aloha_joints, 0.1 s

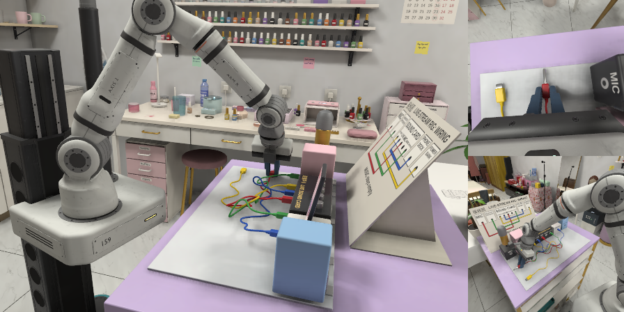R joints -37 24 110 34 43 -94, 424 381 22, -12 39 -91, 96 28 -1, 13. Torso joints 396. Camera 857 -530 412, -50 80 -32, 84 54 3
[-0.646, 0.418, 1.922, 0.595, 0.747, -1.640, 0.12, 0.396]

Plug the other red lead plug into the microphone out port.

[-0.646, 0.413, 1.923, 0.594, 0.746, -1.630, 0.00, 0.396]
